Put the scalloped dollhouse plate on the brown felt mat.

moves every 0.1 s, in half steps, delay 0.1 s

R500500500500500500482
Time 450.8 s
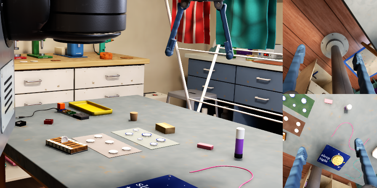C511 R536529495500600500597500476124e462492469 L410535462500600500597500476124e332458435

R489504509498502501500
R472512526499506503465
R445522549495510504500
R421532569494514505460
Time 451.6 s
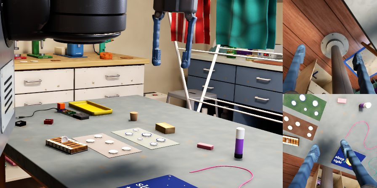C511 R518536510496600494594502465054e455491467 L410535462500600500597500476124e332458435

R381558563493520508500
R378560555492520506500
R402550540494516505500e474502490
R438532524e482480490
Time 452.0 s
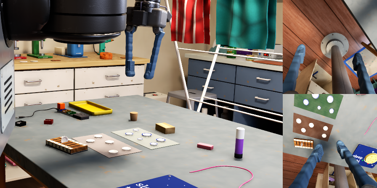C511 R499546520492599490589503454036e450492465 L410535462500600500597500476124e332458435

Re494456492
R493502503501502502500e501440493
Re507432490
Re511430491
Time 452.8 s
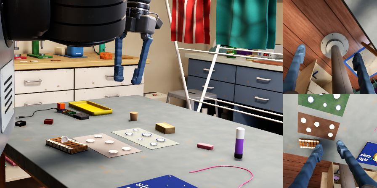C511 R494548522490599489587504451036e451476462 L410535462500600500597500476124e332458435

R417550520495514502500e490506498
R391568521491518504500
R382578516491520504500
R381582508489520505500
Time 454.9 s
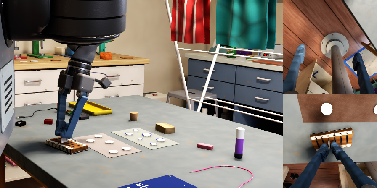C511 R452587520481596480573500431008e441491461 L410535462500600500597500476124e332458435

hold
hold
R500500500500498500492
hold
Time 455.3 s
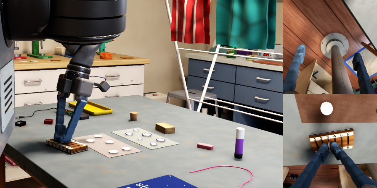C511 R452589520481596480573501431008e441491461 L410535462500600500597500476124e332458435

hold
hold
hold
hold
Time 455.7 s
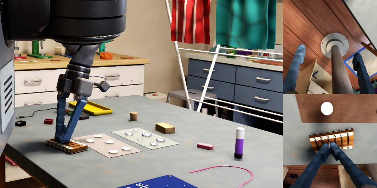C511 R452589520481596480573501432001e441492461 L410535462500600500597500476124e332458435

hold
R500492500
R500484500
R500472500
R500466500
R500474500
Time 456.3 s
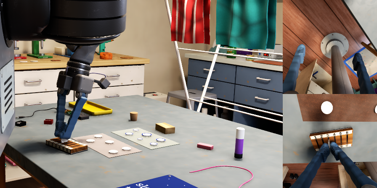C511 R452586520481596480573501432004e441490461 L410535462500600500597500476124e332458435

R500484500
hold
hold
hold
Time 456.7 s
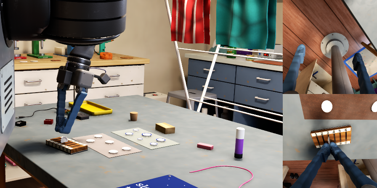C511 R452584520481596480573501432000e440488460 L410535462500600500597500476124e332458435

hold
hold
R500500500500500500515
hold
R500500500499502498500
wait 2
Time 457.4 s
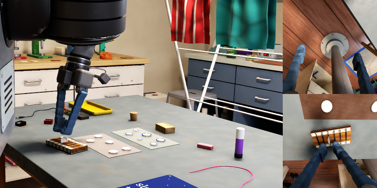C511 R452584520481596480573500432015e440488460 L410535462500600500597500476124e332458435

hold
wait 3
R500512500501500502494
R499522498e503506503
R499528498e506510504
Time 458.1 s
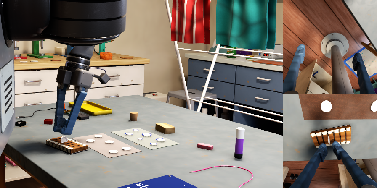C511 R452584520481596480573500431015e440488460 L410535462500600500597500476124e332458435

R500526500e504510505
R498520501e503510503
R498514501
R500510500
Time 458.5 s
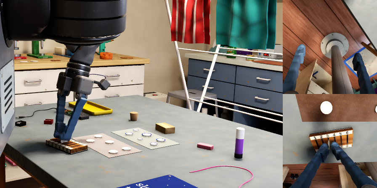C511 R452588520481596480573500431008e441490461 L410535462500600500597500476124e332458435

hold
hold
hold
hold
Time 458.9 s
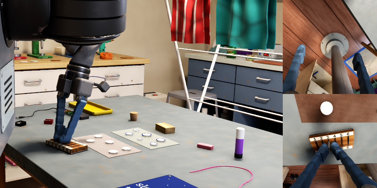C511 R452589520481596480573500431008e441491461 L410535462500600500597500476124e332458435

hold
R500500500500500500492
hold
hold
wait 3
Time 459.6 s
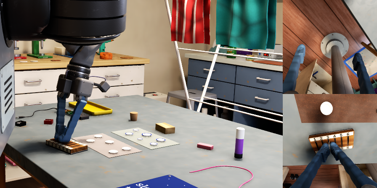C511 R452589520481596480573501431002e441491461 L410535462500600500597500476124e332458435

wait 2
R500492500
R500484500
R500472500
R500466500
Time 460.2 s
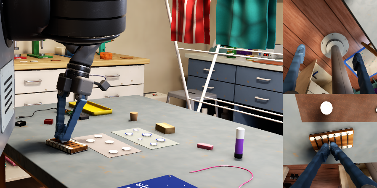C511 R452588520481596480573501431001e441490461 L410535462500600500597500476124e332458435

R500472500
hold
hold
hold
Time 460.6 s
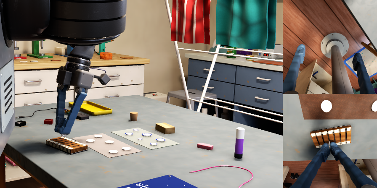C511 R452584520481596480573500431001e441487460 L410535462500600500597500476124e332458435

R522492501498494486500e502496499
R548488500494490472500e501500502
R579490499490484454500e501516502
R598498499486480440500e498540505
R610512500484476430500
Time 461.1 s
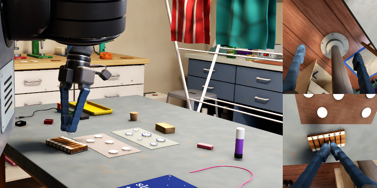C511 R458583520493597477575490435001e441488460 L410535462500600500597500476124e332458435

R608522501483476429500
R590536501484478437500
R566546501488482450500
R538542500
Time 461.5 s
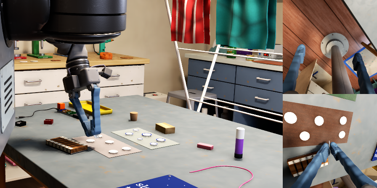C511 R475585520531590470573457447001e442500462 L410535462500600500597500476124e332458435

R518532501497494484500
hold
hold
hold
